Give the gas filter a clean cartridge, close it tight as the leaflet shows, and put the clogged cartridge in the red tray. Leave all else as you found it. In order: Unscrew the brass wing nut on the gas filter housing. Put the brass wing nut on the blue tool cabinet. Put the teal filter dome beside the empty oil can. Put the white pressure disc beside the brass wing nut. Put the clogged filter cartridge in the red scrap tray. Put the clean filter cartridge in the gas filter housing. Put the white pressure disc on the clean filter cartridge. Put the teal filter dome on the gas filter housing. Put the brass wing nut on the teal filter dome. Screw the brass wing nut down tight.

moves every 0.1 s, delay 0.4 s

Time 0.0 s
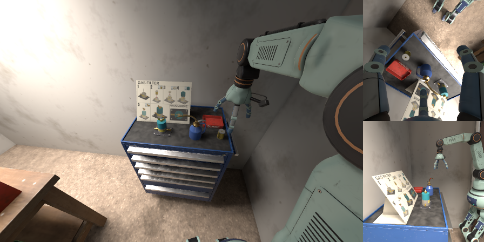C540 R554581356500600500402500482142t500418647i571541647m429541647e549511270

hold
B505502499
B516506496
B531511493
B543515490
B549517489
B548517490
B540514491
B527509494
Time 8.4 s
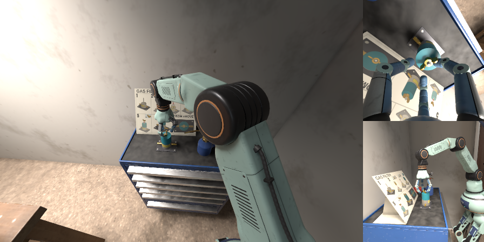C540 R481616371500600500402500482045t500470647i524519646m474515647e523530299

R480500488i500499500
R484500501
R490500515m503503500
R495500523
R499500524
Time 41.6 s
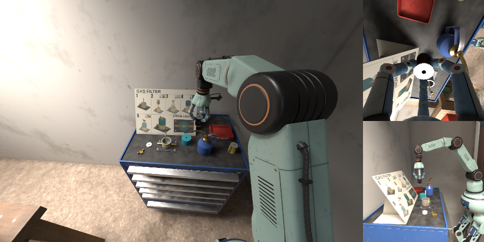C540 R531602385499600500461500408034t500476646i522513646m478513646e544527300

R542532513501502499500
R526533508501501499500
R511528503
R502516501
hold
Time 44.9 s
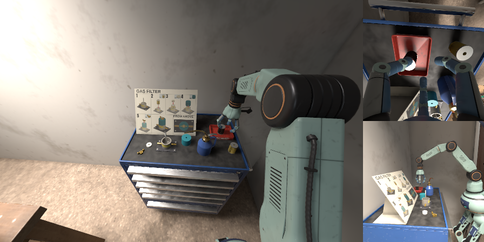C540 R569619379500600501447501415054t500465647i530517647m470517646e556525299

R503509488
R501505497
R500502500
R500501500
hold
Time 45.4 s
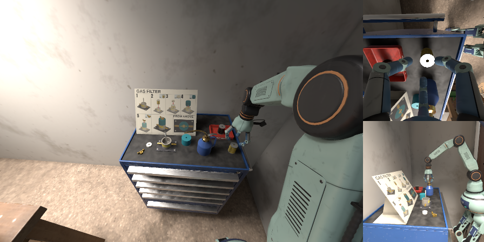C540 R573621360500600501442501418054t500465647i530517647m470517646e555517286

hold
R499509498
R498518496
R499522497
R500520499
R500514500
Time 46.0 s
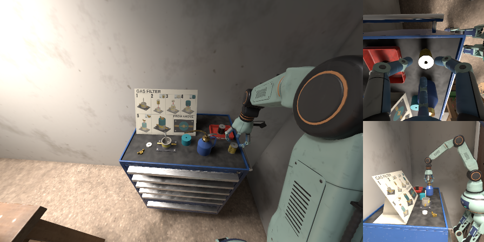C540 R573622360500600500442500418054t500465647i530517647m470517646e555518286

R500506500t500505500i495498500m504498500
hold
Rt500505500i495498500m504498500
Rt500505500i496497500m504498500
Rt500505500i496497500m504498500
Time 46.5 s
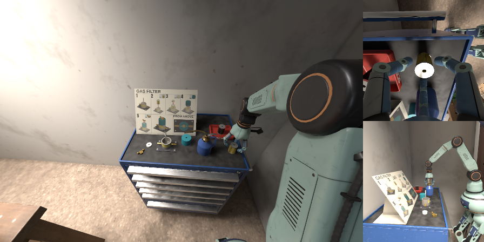C540 R573632359500600500442500418053t500466647i530517647m470517646e556520290

Rt500505500i496497500m504498500
Rt500505500i495497500m504498500
Rt500501499i498499499m501499499
R500501500t500505498i493496497m507496497
Rt500509496i488493494m512493495
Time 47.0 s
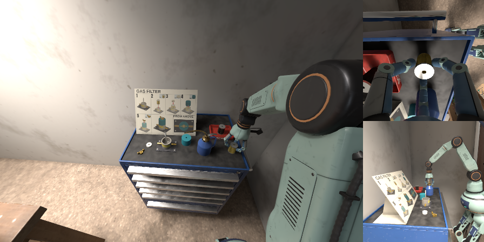C540 R573632359500600500442500418038t500474647i524513647m476514647e556520290

Rt500511496i486492494m514492494
hold
Ri486493494
hold
hold
R499487500
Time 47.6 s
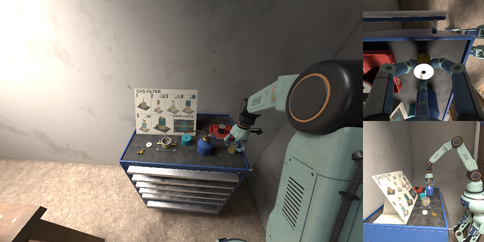C540 R573632359500600500442500418034t500476646i522512646m477513646e556520290

R499472500
R496458502
R492450504
R484447509
R476449513
R468457517
R460464521
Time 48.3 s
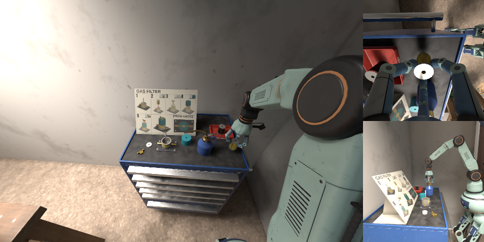C540 R571619359500600501442501418034t500476646i522512646m477513646e554516283

R453471522
R449479520
R446486515
R443492510
R441498503
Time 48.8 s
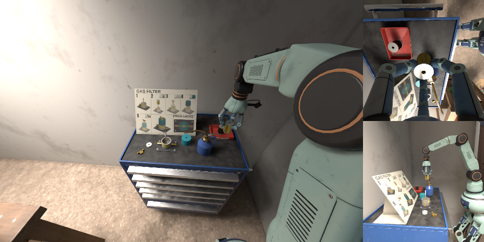C540 R555594368501600500442501418034t500476646i522512646m477513646e549516284

R440504498
R442507495
R442509493
R443509493
R442510493
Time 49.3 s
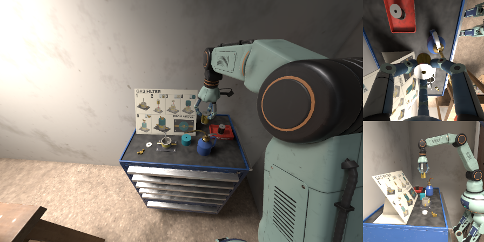C540 R525589374501600500442501418034t500476646i522512646m477513646e540520289

R444512493
R449514493
R462517495
R478518498
R492511499
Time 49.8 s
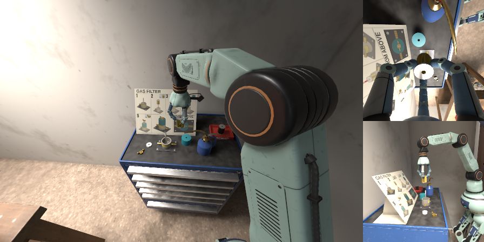C540 R493594370501600500442501418034t500476646i522512646m477513646e529524293

R499503500
R500500500500500501500
hold
hold
R501501500
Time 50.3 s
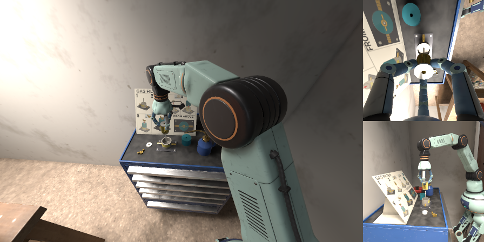C540 R478601368500600500442501418034t500476646i522512646m477513646e523527295

R501503500
R500504500
R500505500500500499500
R500505500
R500505500
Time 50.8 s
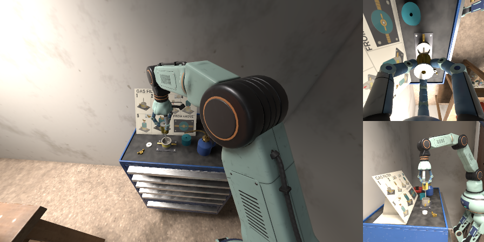C540 R479602368500600500442500418034t500476646i522512646m477513646e523527295

R500504500
R500504500
hold
hold
hold
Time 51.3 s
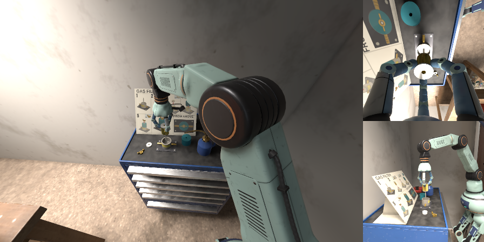C540 R479605368501600500442501418034t500476646i522512646m477513646e523528295

R500513500
R500527500
R500533500
R500532500
R500531500
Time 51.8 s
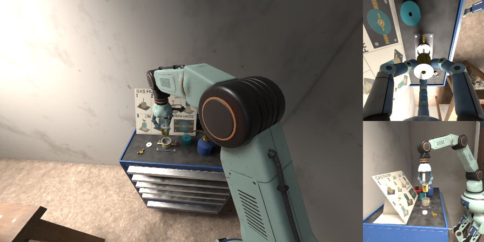C540 R478609368501600500442501418034t500476646i522512646m477513646e523528296

R500530500
R500521500
R500510500
hold
hold
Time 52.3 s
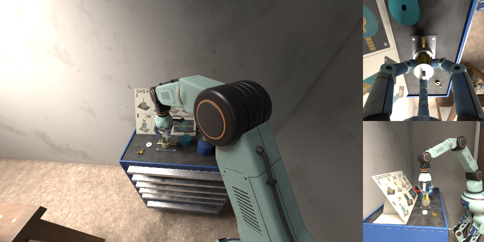C540 R478625368501600500442500418034t500476646i522512646m477513646e521532299

Rt500508497i490495496m510495496
Rt500503499i496498499m504498499
Rt500499500i501500500m499500500
Rt500497500i503501500m497501500
R500500500t500495500i504502500m496502500
Rt500490500i507505500m492505500
Rt500492500m495503500
Ri503503500m498502500
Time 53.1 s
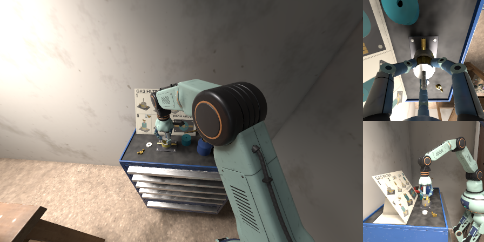C540 R478627368501600500442501418038t500474646i524513647m475514646e520532300

R500495500i501501500
R500485500
R496479500t500505500i496498500m504498500
R486481501500498500500
R473489502500492500500t500501500i498498500m502499500
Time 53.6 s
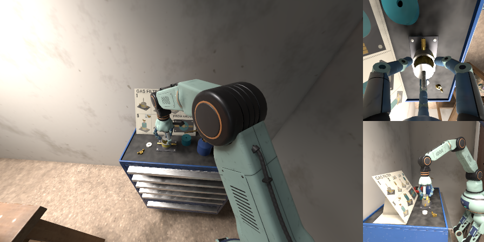C540 R479626368501600500442501418054t500465646i530518647m470517646e521532299

R459500502500481500500t500504499i493496498m506496498
R452512503500474500500t500501500i498499500m501499500
R453523503500476501500t500505499i494497498m505497499
R463530502500484501500t500499501i503501501m498501501
R478530501500492501500
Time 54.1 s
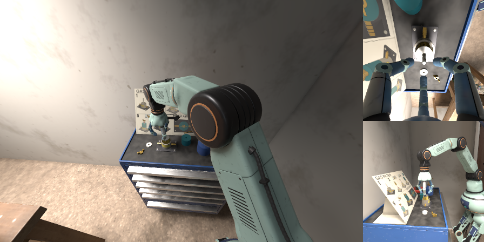C540 R467619369501600501454501411044t500469646i526515646m474515646e515535300

R491524500
R498512500t500499500
R500504500
hold
hold
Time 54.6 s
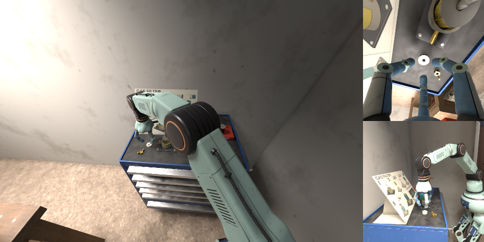C540 R451633370500600500479500402043t500470647i526515647m474515646e505547305

R500507500
R500514500
R500517501
R500515500
R500510500
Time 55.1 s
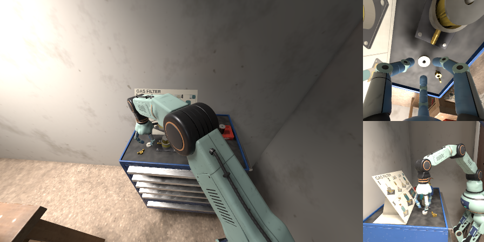C540 R451635370500600500478500402044t500470647i526515647m474515646e504548306

R500505500t500505500i495498500m504498500
hold
Rt500505500i495498500m504498500
R500501500t500505500i495497500m504498500
Rt500505500i496497500m504498500
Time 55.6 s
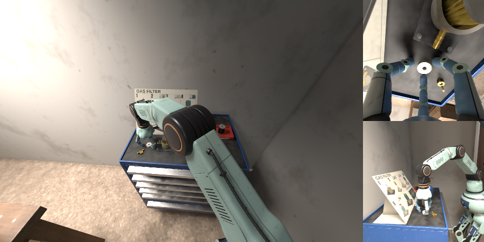C540 R451641370500600500478500402042t500471647i526514647m475515646e504550307

Rt500505500i496497500m504498500
Rt500505500i495497500m504498500
Rt500502499i496498499m503498499
Rt500505497i492495496m507496496
Rt500508496i488493494m511493495
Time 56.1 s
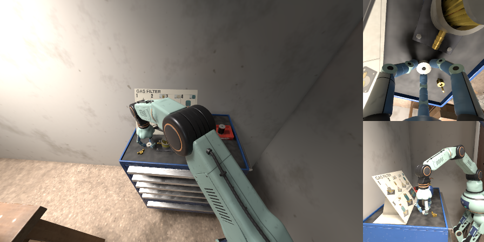C540 R451641370500600500478500402029t500479647i520511647m480512647e504550307

Rm511494495
Rm510494495
hold
hold
R500486500
R501470500
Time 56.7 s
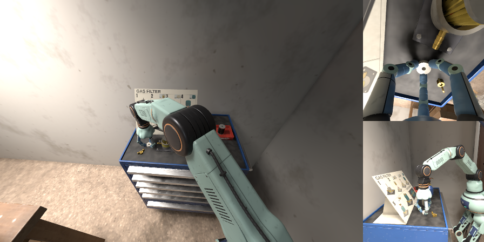C540 R451641370500600500478500402026t500480646i518510646m481511646e504550307

R505453500
R511444499
R523446498
R536452498
R547467498
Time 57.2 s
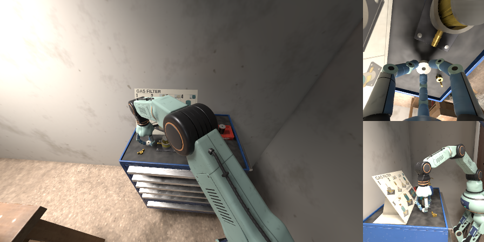C540 R452633370500600500478500402026t500480646i518510646m481511646e506545305

R551482497
R539498498
R522509499
R509509500
hold
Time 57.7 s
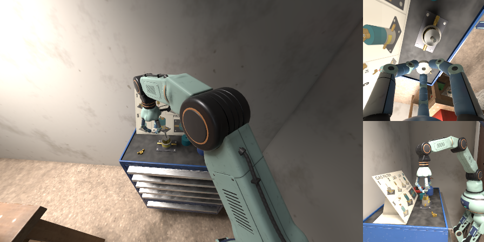C540 R469609369499600501478500402026t500480646i518510646m481511646e520530297

R501500499
hold
hold
hold
R500502501
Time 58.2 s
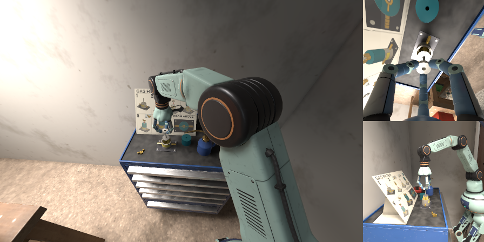C540 R478611368500600500478500402026t500480646i518510646m481511646e523528296

R500503501
R500504500
R500505500
R500506500
R500506500
R500505500
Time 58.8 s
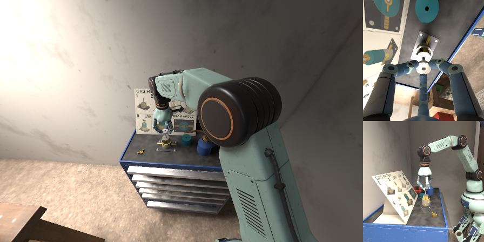C540 R478612368500600500478500402026t500480646i518510646m481511646e523529296

R500505500
R500506500
R500506500
R500506500
R500505500
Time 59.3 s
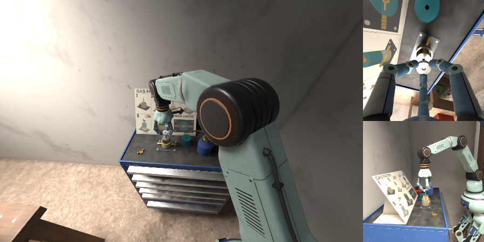C540 R478615368500600500478500402026t500480646i518510646m481511646e522529297

R500505500
R500505500
R500506500
R500506500
R500505500t500509496i490494495m510496496
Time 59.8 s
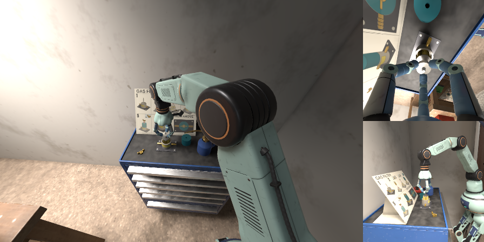C540 R478618368500600500478500402026t500480646i518510646m481511646e522530298

R500505500
R500505500
R500505500
hold
R500501500
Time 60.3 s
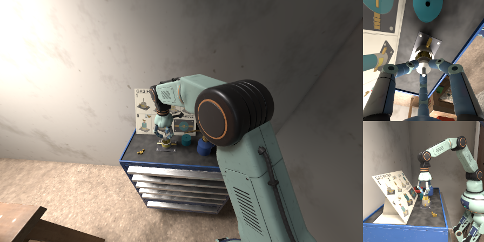C540 R478621368500600500478500402026t500480646i519510646m481511646e521530298

hold
Rt500508497i489494495m509494496
Rt500506498i492496497m507495497
Rt500502499i497498499m502498499
R500500500t500499500i501501500m499501500
Rt500497500i503502500m498502500
Rt500495500i504502500m496503500
Rt500491500i507504500m493504500
Rt500493500i505503500m495502500
hold
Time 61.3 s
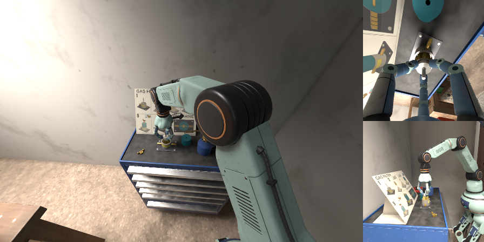C540 R478622368500600500478500402029t500479646i520511647m480512646e521531299

R500496500t500493500i506504500m494503500
R500484500t500486500i512507500m488507500
R501470500
R502457500m493504500
R504448501
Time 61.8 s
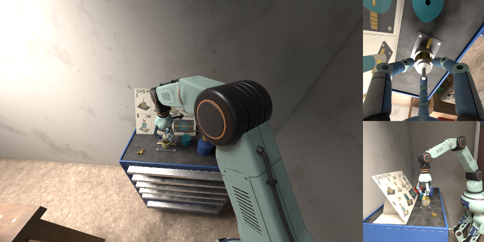C540 R478622368500600500478500402045t500470646i526515647m474515646e521531298

R506444502
R510442503
R516443504499502500500
R522446505499504500500
R529451508500506499500
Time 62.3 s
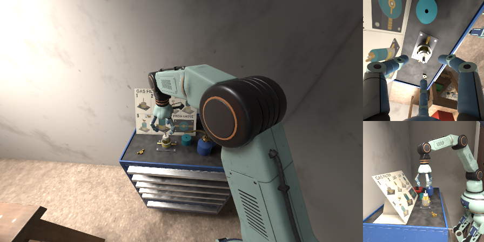C540 R480601369500600501478500402071t500456646i538522647m463522646e524527294

R533455509500506499500
R532463508499506500500
R529475507499507500500
R524499507500507499500
R519523506500506499500
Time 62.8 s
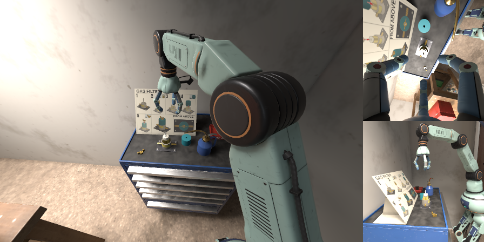C540 R491572372500600501472501404071t500456646i538522647m463522646e529526295

R514543504500504500500
R509553502500502500500
R506557502
R504558502
R503559501
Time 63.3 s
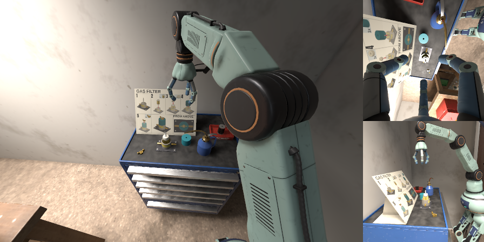C540 R504570375500600500461500408071t500456646i538522647m463522646e534524294

R502558500
R501557500
R501552500
R501540500
R500529500
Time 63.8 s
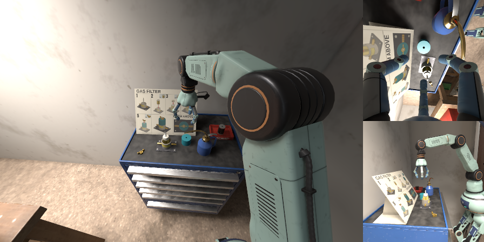C540 R507602376500600500460500408071t500456646i538522647m463522646e535525296

R500516500
R500507500
R500502500500501500500
hold
R500500500
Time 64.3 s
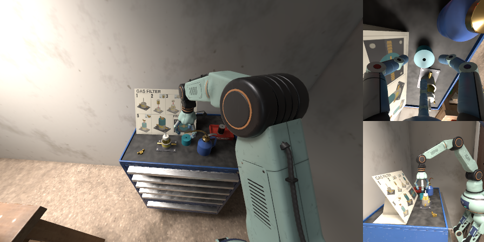C540 R507624376500600500460500408071t500456646i538522647m463522646e533528300

hold
R500503500
R500514500
R500523500
R500526500
R500523500
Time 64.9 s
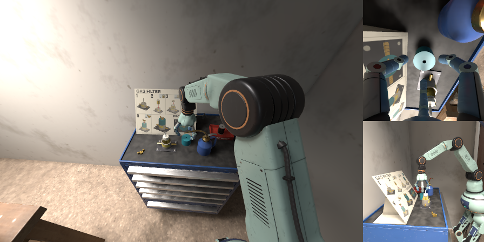C540 R507625376500600500459500409071t500456646i538522647m463522646e533529301

R501514500
R501506500t500505500i496498500m504497500
hold
Rt500505500i496498500
Rt500505500i496498500m504498500
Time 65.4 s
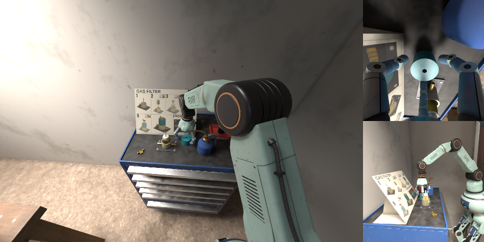C540 R508637376500600500459500409071t500456646i538522647m463522646e532532304

Rt500505500i496498500m504498500
Rt500505500i496497500m504498500
Rt500505500i496497500m500500501
Rt500505500i500501500m499500500
Rt500502499i495498499m505497499
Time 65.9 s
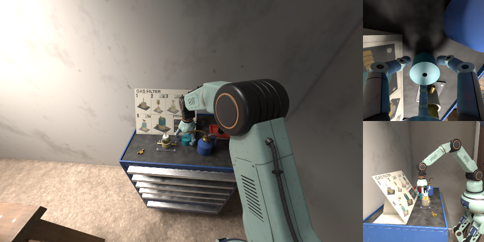C540 R508637376500600500459500409059t500463646i533519647m467519646e532532304

Rt500507497i489493496m512493496
Rt500511496i482489494m518490494
Rt500513496i482490494m518491494
hold
hold
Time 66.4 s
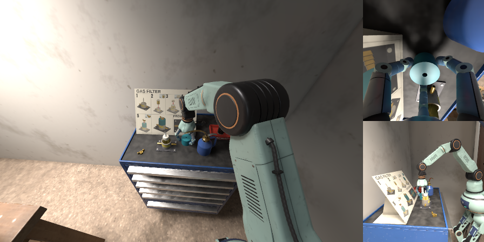C540 R508637376500600500459500409053t500467646i531518647m469517647e532532304

R498486499i483490494
R494472498
R483460495
R472452493
R466448492
R464450491
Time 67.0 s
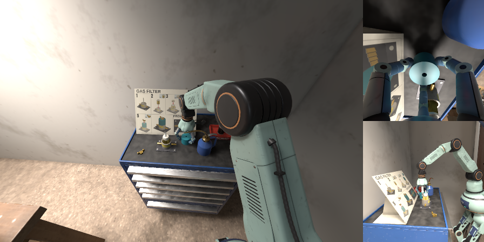C540 R507632375500600500459500409052t500468646i531517646m470517646e532530302

R464452491
R466457491
R471474493
R476496494
R485522497
